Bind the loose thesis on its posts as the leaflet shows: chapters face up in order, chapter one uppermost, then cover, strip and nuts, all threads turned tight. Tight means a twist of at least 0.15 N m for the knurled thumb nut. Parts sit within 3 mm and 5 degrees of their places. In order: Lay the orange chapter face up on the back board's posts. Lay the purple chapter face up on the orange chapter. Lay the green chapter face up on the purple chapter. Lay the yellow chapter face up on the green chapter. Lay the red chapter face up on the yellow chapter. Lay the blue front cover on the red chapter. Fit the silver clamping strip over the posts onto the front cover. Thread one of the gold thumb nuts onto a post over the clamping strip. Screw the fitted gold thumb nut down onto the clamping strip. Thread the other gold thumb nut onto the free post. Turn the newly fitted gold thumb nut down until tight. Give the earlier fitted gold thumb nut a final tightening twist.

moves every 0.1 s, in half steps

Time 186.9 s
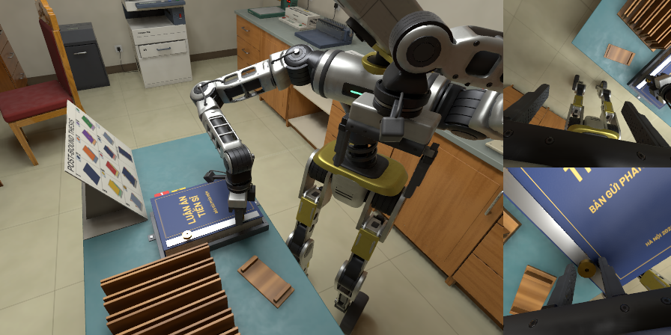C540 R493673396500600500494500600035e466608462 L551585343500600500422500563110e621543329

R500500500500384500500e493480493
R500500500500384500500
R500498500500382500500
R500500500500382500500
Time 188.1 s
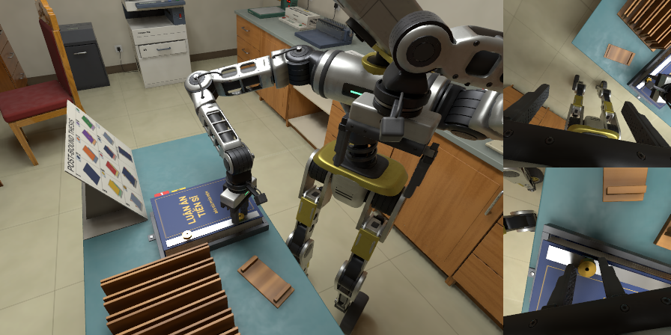C540 R493673396500600500456500410035e464599459 L551585343500600500422500563110e621543329

R500500500500384500500
R500500500500384498500e497482494
R500500500500382498500
R500500498500382500500
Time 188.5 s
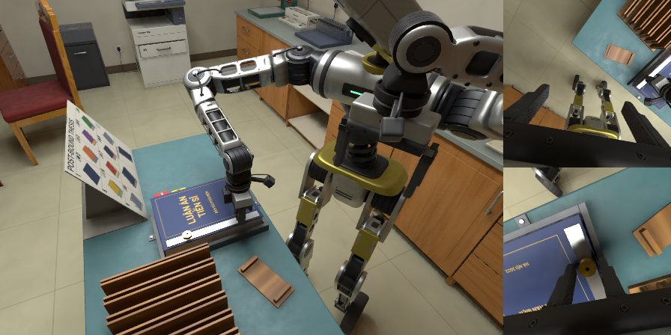C540 R493673396500600500540500408035e463596458 L551585343500600500422500563110e621543329

R500500500500384500500
R500500500500384500500
R500500500500410500500
R500500500500454500500
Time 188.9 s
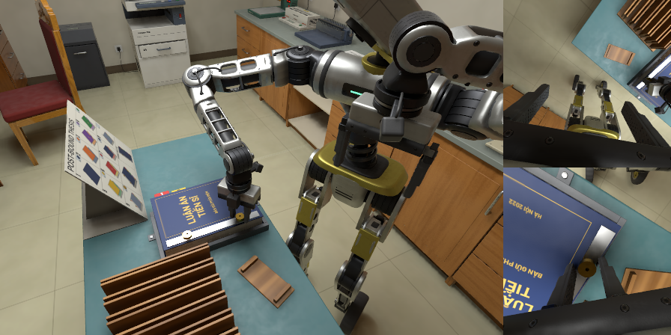C540 R493673396500600500594500465035e463594457 L551585343500600500422500563110e621543329

hold
hold
hold
R500500500500502500465
